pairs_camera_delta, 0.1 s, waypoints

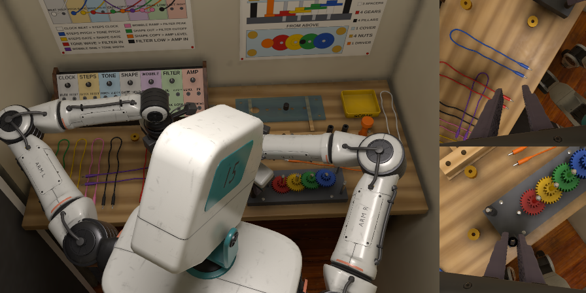R 95 112 1257, 17 44 88, 73 55 -41, 17. L -135 56 1220, 3 57 82, 61 64 -47, 36. Base. Camera 1178, -3 -57 -82

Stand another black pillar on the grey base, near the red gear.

R: position x=+0 y=+5 z=+7 rotation rx=+0.1 ry=+0.1 rz=+0.2 grip=-17 | L: position x=-1 y=+1 z=+0 rotation rx=+0.1 ry=+0.0 rz=+0.0 | base forward=+0 left=+0 turn_left=+0.1
